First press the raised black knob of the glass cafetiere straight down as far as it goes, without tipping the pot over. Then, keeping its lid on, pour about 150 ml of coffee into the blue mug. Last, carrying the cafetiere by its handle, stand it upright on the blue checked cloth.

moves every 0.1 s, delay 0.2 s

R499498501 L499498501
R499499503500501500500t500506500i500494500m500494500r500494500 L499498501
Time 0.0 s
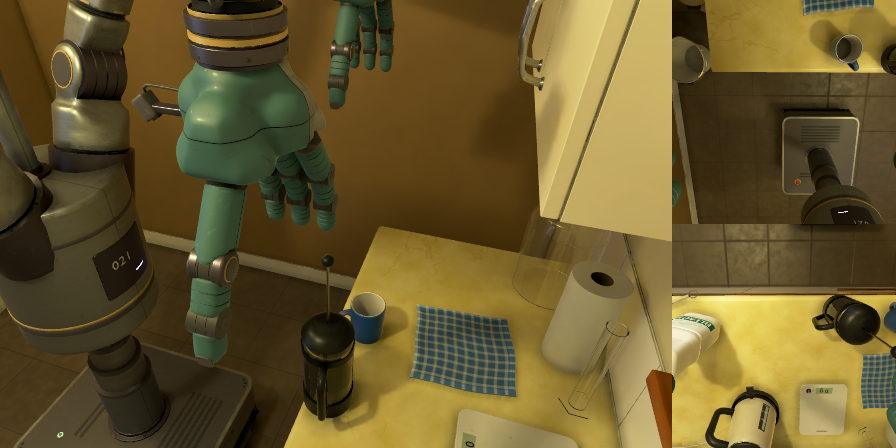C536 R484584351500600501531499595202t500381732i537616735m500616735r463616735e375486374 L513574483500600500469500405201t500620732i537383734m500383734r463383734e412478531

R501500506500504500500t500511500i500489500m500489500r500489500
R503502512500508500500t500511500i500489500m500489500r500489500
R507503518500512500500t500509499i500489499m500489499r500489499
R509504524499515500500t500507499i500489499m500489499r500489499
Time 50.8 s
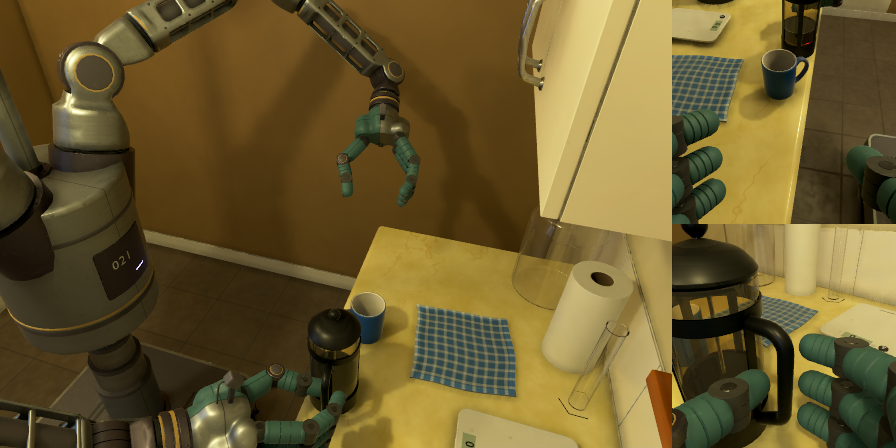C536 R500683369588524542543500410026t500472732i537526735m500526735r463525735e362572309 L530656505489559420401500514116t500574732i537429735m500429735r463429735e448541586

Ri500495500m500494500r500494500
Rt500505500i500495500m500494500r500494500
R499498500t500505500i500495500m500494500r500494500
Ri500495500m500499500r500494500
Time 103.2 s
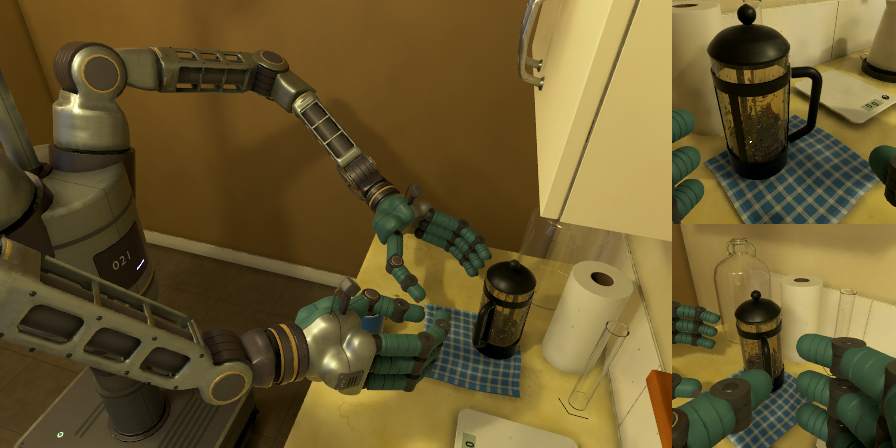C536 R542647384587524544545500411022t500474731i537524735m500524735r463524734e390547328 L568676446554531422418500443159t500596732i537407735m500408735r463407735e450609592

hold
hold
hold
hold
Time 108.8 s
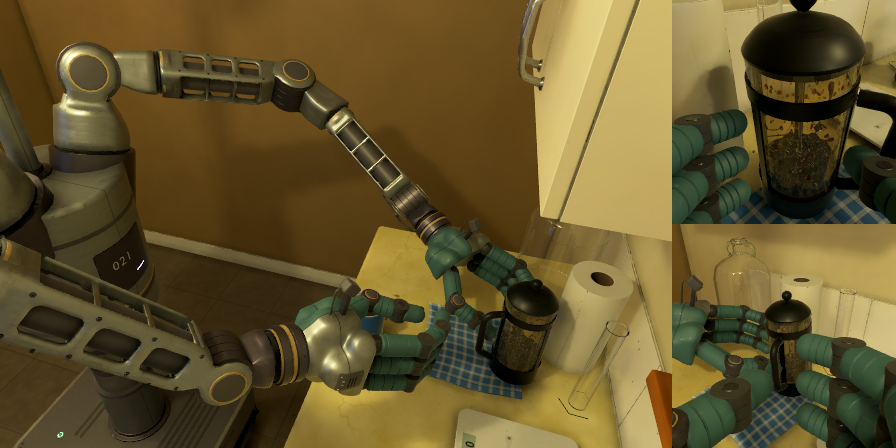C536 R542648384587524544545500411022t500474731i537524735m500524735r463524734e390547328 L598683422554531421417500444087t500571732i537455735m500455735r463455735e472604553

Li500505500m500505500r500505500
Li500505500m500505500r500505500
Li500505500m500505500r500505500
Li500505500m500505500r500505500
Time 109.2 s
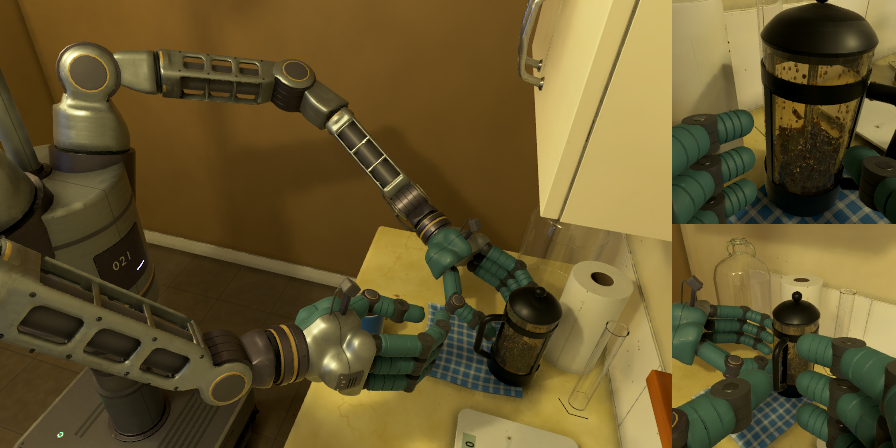C536 R542648384587524544545500411022t500474731i537524735m500524735r463524734e390547328 L598683422554531421417500444081t500571732i537461735m500461735r463461735e472604553

Li500505500m500505500r500505500
Li500505500m500505500r500505500
Li500505500m500505500r500505500
Li500505500m500505500r500505500
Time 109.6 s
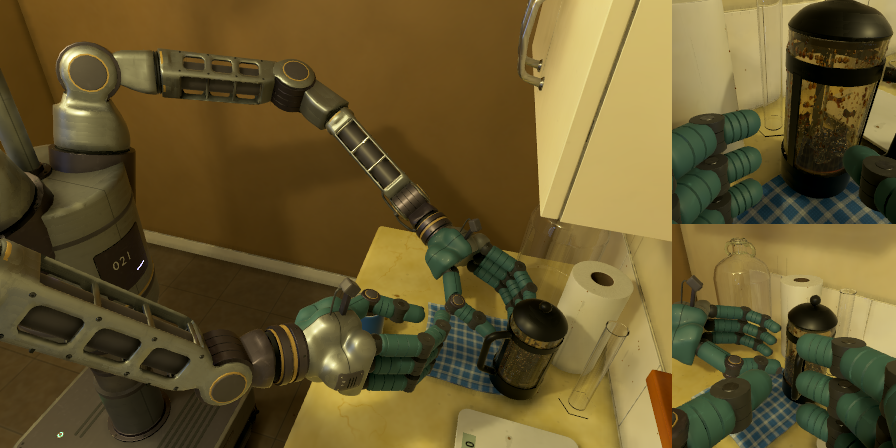C536 R542648384587524544545500411022t500474731i537524735m500524735r463524734e390547328 L598683422554531421417500444075t500571732i537467735m500467735r463467735e472604553

Li500505500m500505500r500505500
Li500505500m500505500r500505500
Li500505500m500505500r500505500
Li500505500m500505500r500505500
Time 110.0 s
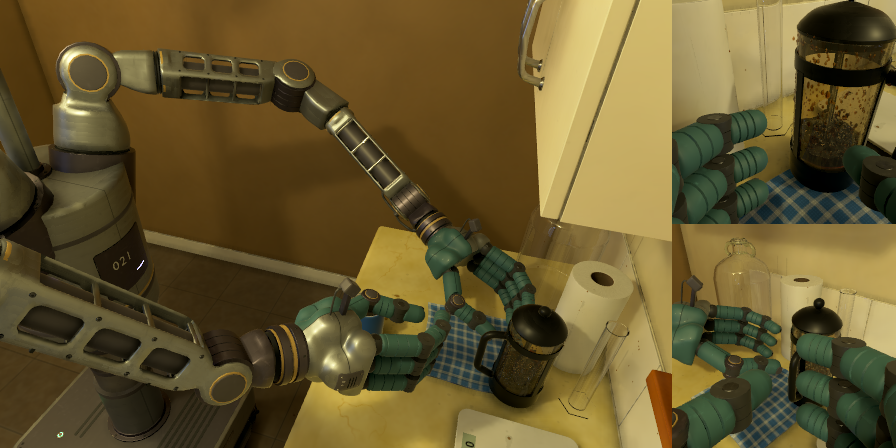C536 R542648384587524544545500411022t500474731i537524735m500524735r463524734e390547328 L598683422554531421417500444069t500571732i537473735m500473734r463473735e472604553

Li500505500m500505500r500505500
Li500505500m500505500r500505500
Li500505500m500505500r500505500
Li500505500m500505500r500505500
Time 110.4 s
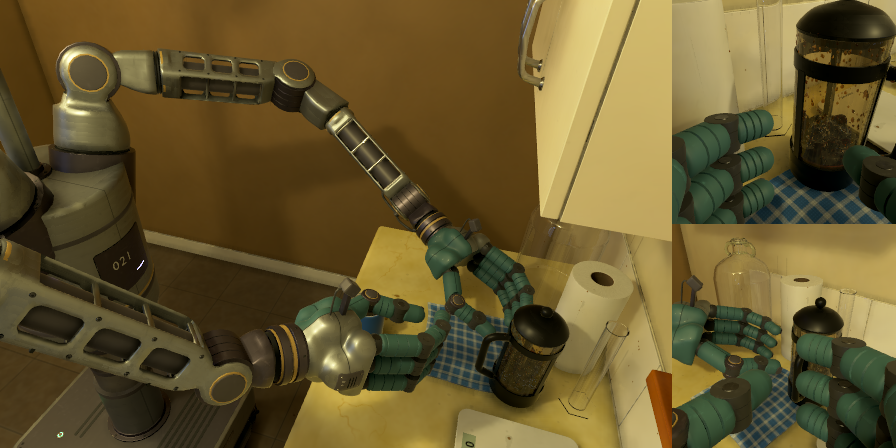C536 R542648384587524544545500411022t500474731i537524735m500524735r463524734e390547328 L598683422554531421417500444063t500571732i537479735m500479735r463479735e472604553

Li500505500m500505500r500505500
Li500505500m500505500r500505500
Li500505500m500505500r500505500
Li500505500m500505500r500505500
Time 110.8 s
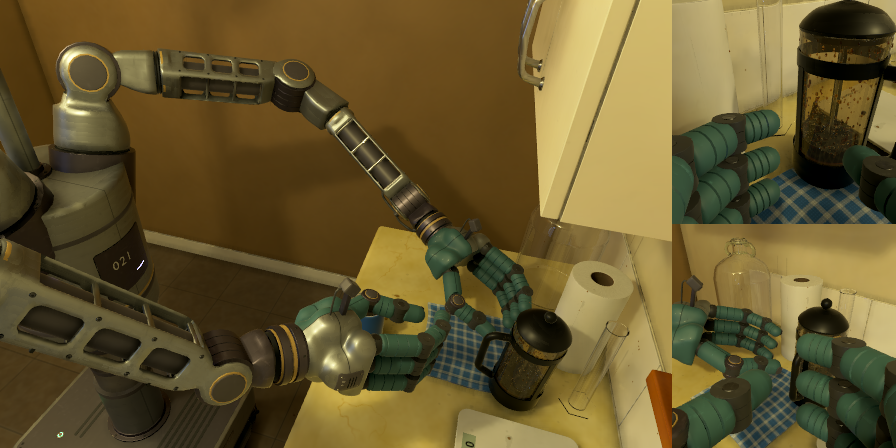C536 R542648384587524544545500411022t500474731i537524735m500524735r463524734e390547328 L598683422554531421417500444057t500571732i537485735m500485735r463485735e472604553

Lt500498500i500501500m500501500r500501500
Lt500492499i500503498m500503498r500503498
Lt500496500i500502500m500502500r500502500
Lt500495500
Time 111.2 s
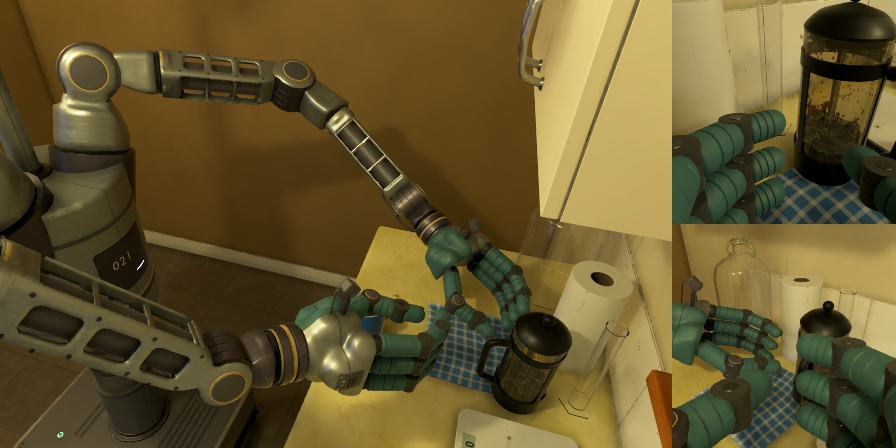C536 R542648384587524544545500411022t500474731i537524735m500524735r463524734e390547328 L598683422554531421417500444053t500570732i537489735m500489735r463489735e472604553

Lt500495500
Lt500495500
Lt500495500
Lt500495500
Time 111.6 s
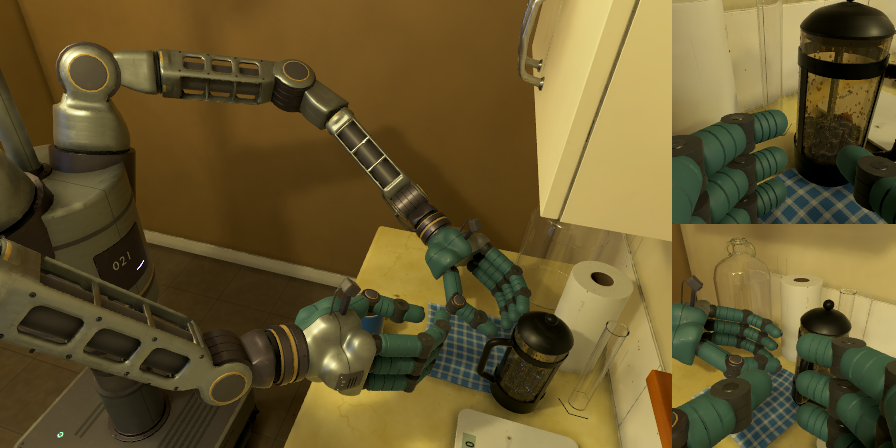C536 R542648384587524544545500411022t500474731i537524735m500524735r463524734e390547328 L598683422554531421417500444044t500564732i537491735m500491735r463491735e472604553

Lt500495500
Lt500495500
Lt500495500
Lt500495500
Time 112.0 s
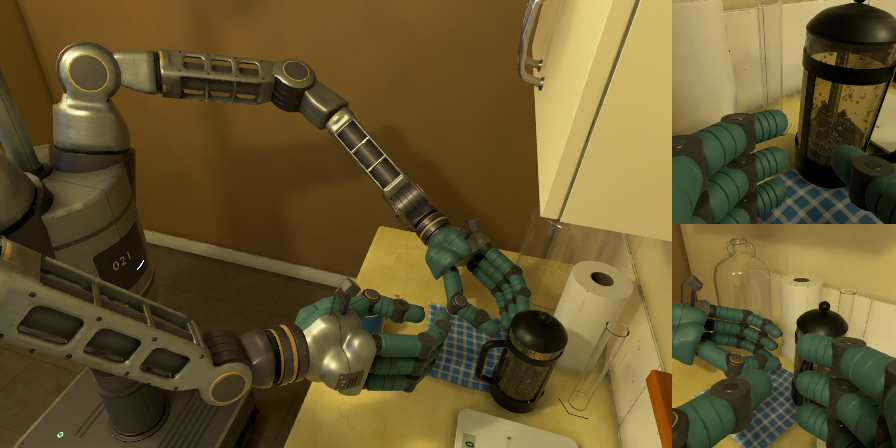C536 R542648384587524544545500411022t500474731i537524735m500524735r463524734e390547328 L598683422554531421417500444039t500558732i537491735m500491735r463491735e472604553

Lt500495500
Lt500495500
Lt500495500
Lt500495500
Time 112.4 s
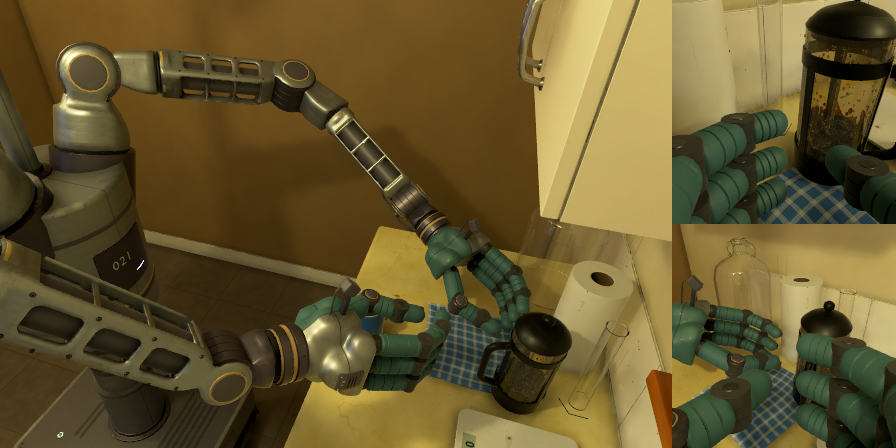C536 R542648384587524544545500411022t500474731i537524735m500524735r463524734e390547328 L598683422554531421417500444034t500553732i537491735m500491735r463491735e472604553

Lt500495500
Lt500495500
Lt500495500
Lt500495500
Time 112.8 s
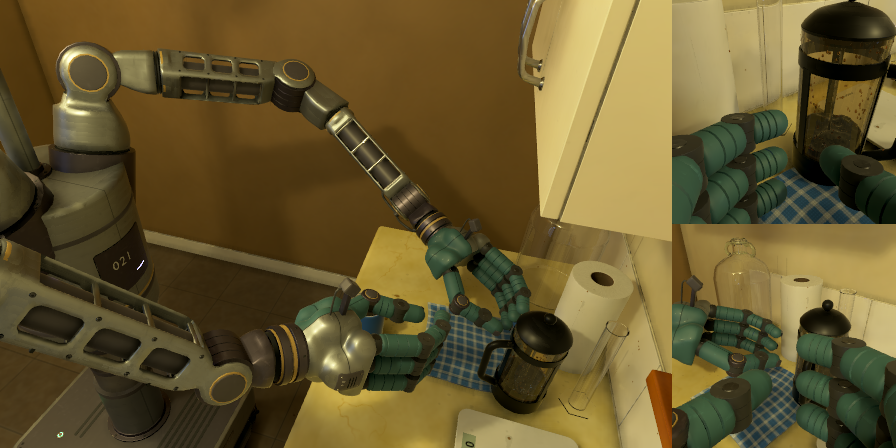C536 R542648384587524544545500411022t500474731i537524735m500524735r463524734e390547328 L598683422554531421417500444028t500548732i537491735m500491735r463491735e472604553

Lt500495500
Lt500495500
Lt500495500
Lt500495500
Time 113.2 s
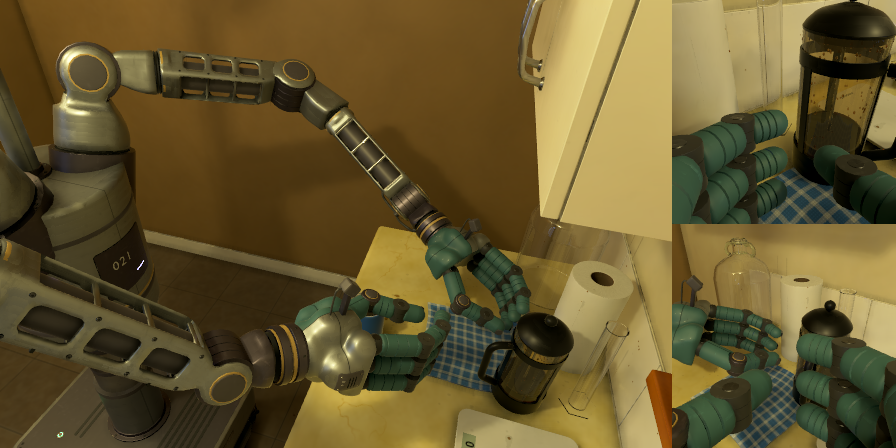C536 R542648384587524544545500411022t500474731i537524735m500524735r463524734e390547328 L598683422554531421417500444023t500542732i537491735m500491735r463491735e472604553

Lt500495500
Lt500495500
Lt500495500
Lt500495500
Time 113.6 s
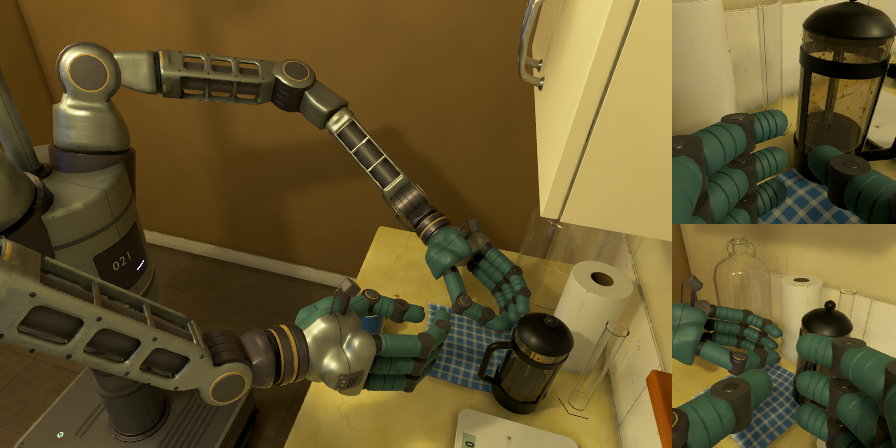C536 R542648384587524544545500411022t500474731i537524735m500524735r463524734e390547328 L598683422554531421417500444017t500537732i537491735m500491735r463491735e472604553

Lt500495500
Lt500495500
Lt500495500
Lt500495500
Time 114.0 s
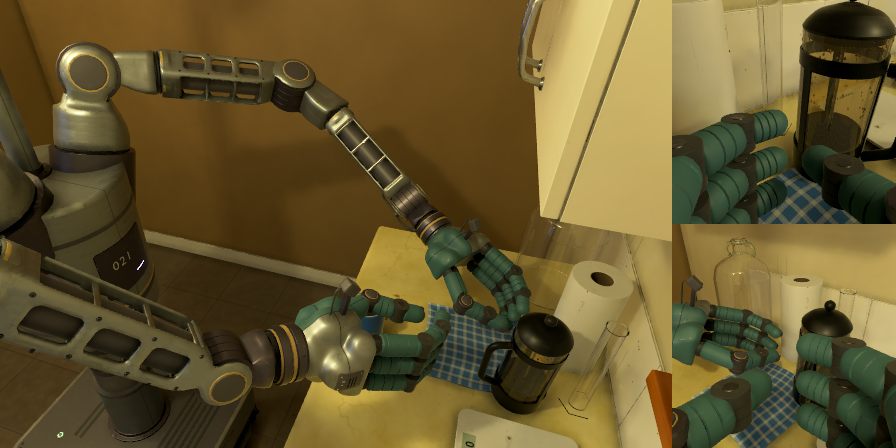C536 R542648384587524544545500411022t500474731i537524735m500524735r463524734e390547328 L598683422554531421417500444012t500531732i537491735m500491735r463491735e472604553

Lt500495500
Lt500495500
Lt500495500
Rt500496500i500504500m500504500r500503500 L498498501t500497500i500490500m500490500r500490500
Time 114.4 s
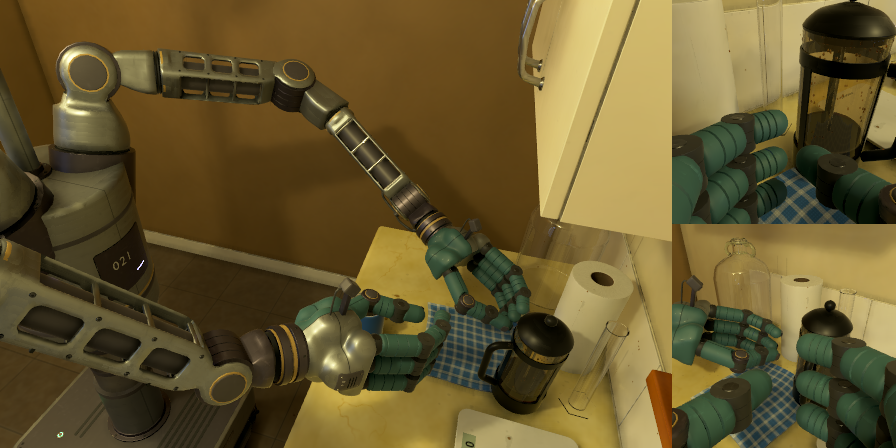C536 R542648384587524544545500411022t500474731i537524735m500524735r463524734e390547328 L598683422554531421417500444006t500525732i537491735m500491735r463491735e472604553

R500499504499500502500t500493500i500507500m500507500r500507500 L496496504t500504500i500484500m500484500r500484500
R501500509498499504500 L492493510t500511500i500484499m500484499r500484499
R504500517496498508500 L487488519t500516500i500483500m500482500r500483500
R506502521494498512500t500498500 L482484527t500518500i500481500m500481500r500481500
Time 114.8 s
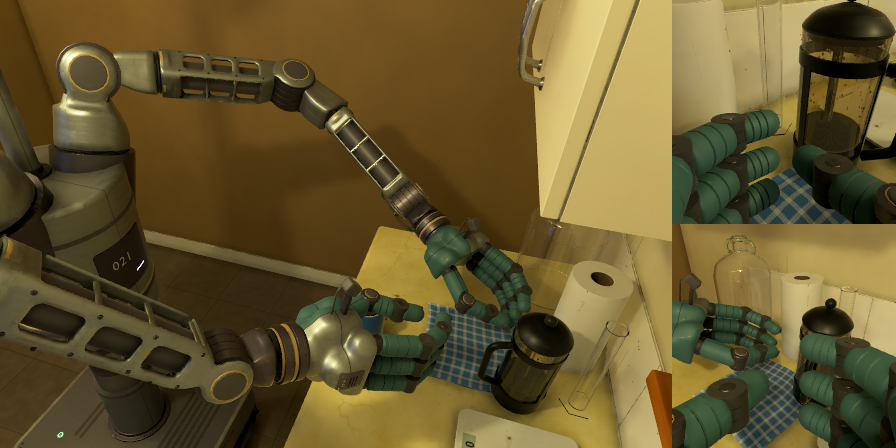C536 R542648384586526544545500411030t500470732i537528735m500528735r463528734e390546329 L597683423554531422418500443015t500524732i537480735m500480734r463480735e472604554

R507501522492500514500 L479481537500502500500t500519500i500479501m500479501r500479501
R507502520492502515500 L477481543500504501500t500519500i500479500m500480500r500479500
R506502517492503515500 L480483548500506501500t500519500i500481500m500481500r500481500
R507502515493505515500 L484486550500507501500t500519500i500481500m500481500r500481500
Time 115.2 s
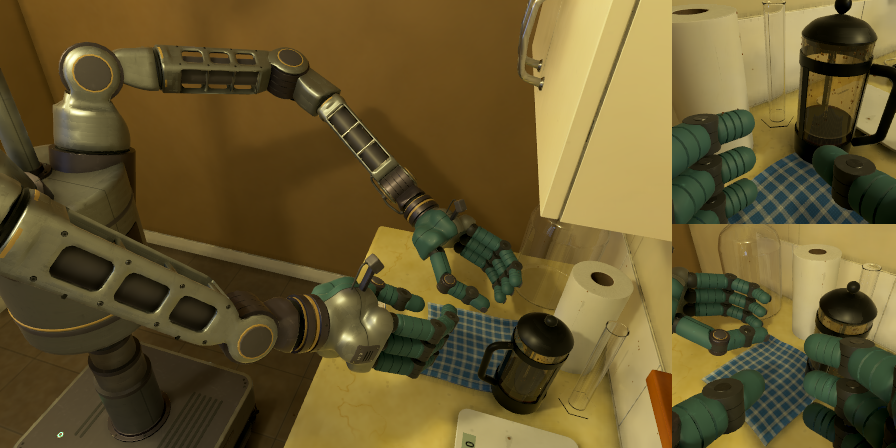C536 R545650393580542543547501412035t500467732i537531735m500531735r463531734e395538336 L590676435554532422418501443058t500545732i537458735m500458735r463458735e467601568

R507501512493507514500 L489489552501509501500t500519500i500482500m500482500r500482500
R506501512494509512500 L491490551502510501500t500518500i500483500m500483500r500483500
R505500509495509510500 L492491547502509502500
R505498508496509509500 L493492542502508502500
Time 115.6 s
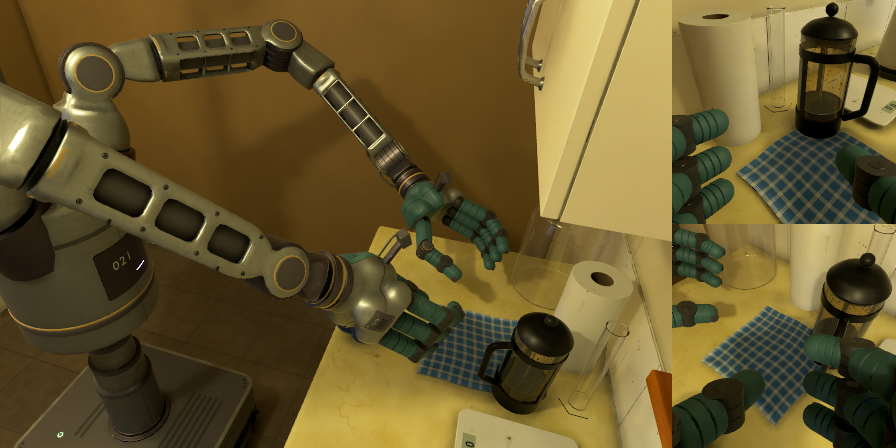C536 R548653398572561533540502408036t500467732i537531735m500531735r463531734e401529346 L584672456547532418413501451103t500566732i537435735m500435735r463435735e463585579

R503499506496510508500 L493492539502508501500
R502500505497511506500 L493491537502508501500
R504498505497511505500 L493491538501507501500
R505497505497513506500 L494492536501506501500
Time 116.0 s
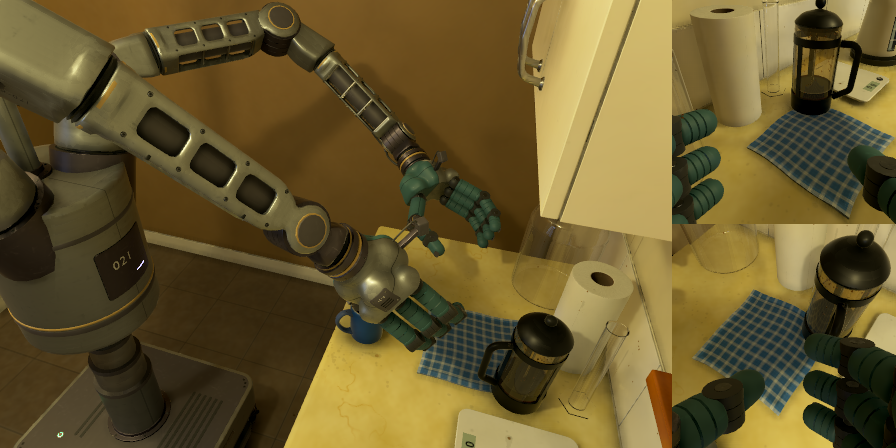C536 R550654401568570522528503404036t500467732i537531735m500531735r463531734e408519363 L581669474538535414408500460120t500575732i537427735m500427735r463427735e461575580

R504499504498514505500 L494493533502506500500t500501500
R504499503498515504500 L495493526502505500500
R504499503498515503500 L495495519501504500500
R504499504498516503500 L496496510
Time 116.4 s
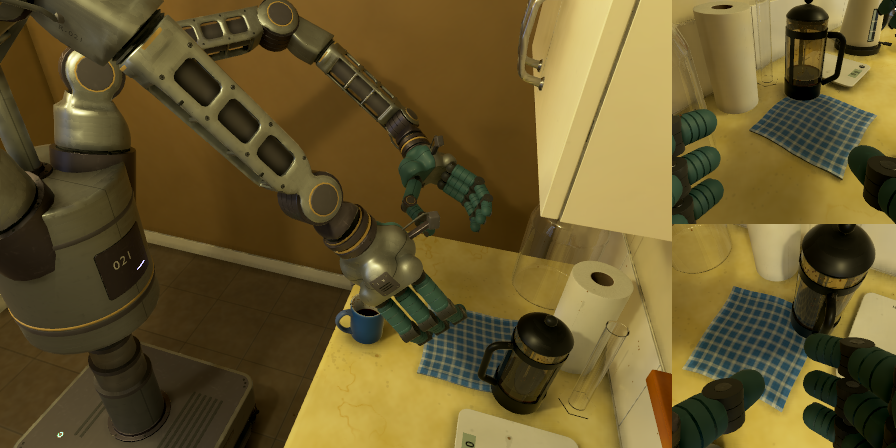C536 R552655403565576509511503401036t500467732i537531735m500531735r463531734e415510387 L579667488530537412405500468120t500576732i537427735m500427735r463427735e460572582

R504501504499517502500 L498498504
R505500504499517500500
R504500503498517499500
R503500504497517498500
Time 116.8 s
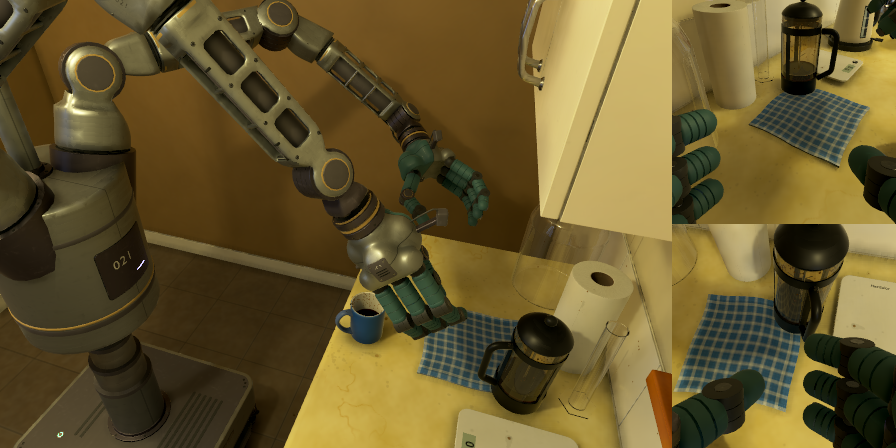C536 R554655405562578496489504401036t500467732i537531735m500531735r463531734e420508410 L578667493528537411405500470121t500576732i537427735m500427735r463427735e460572582

R504500504497517498500 L498497499
R504500504497517497500
R505501503497516495500
R504502504496516494500e506533569
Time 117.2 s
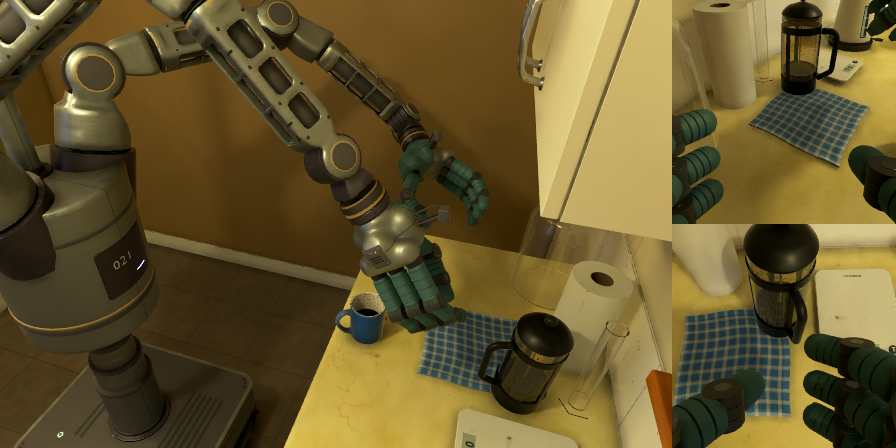C536 R556656406560577480466503406036t500467732i537531735m500531735r463531734e423511435 L578667493528537411405500470121t500576732i537427735m500427735r463427735e460572582

R505501504495515493500e505537566
R505501504494515493500e503542564
R504503504493514492500e502547561
R505503504492513491500
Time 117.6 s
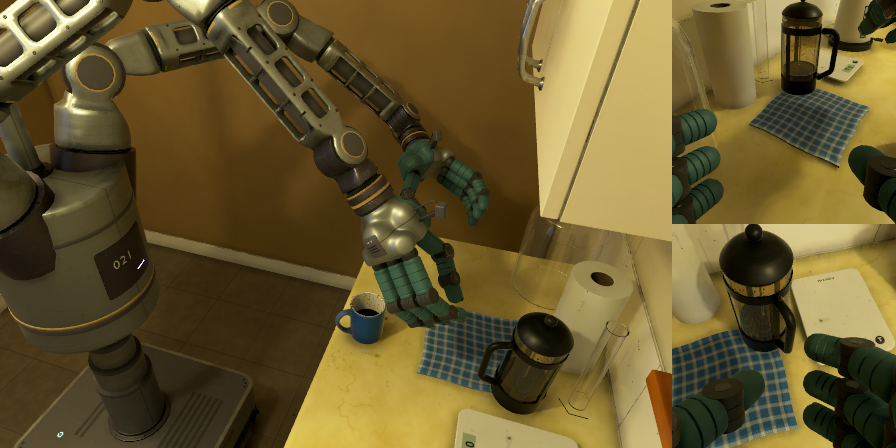C536 R558657407559572465447503416036t500467732i537531735m500531735r463531734e424520459 L578667492528537411405500470121t500576732i537427735m500427735r463427735e460572582

R505502503491512491500
R505503504491511490500e500556547
R504504504490510490500e500556540
R504504503488509490500e500559535
